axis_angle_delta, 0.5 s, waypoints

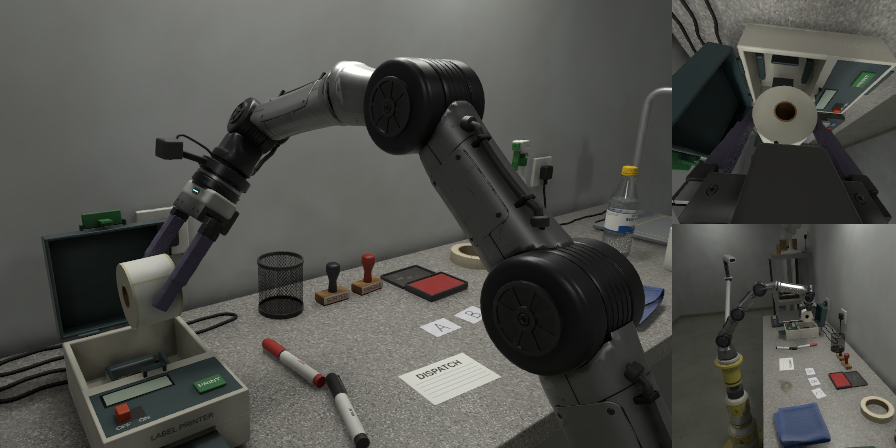R 537 158 155, 0 62 -79, -100 0 -1, 79. Camera -57 316 407, 77 -57 -28, -59 -81 2

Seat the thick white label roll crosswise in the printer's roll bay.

position: 0.6 1.9 -1.7; rotation: 0.98 0.19 -0.11 2.0; gripper: 4.0
